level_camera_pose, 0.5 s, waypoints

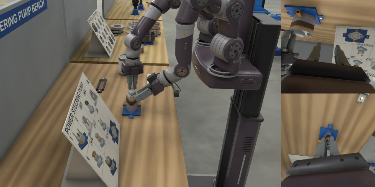R -27 626 1270, -1 100 0, 94 1 35, 15. L 9 581 1092, -75 65 15, -20 0 -98, 45. Base. Camera 729, 1 46 89, 100 -2 0
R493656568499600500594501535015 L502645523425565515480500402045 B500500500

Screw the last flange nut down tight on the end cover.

R495656567499600499583500445000
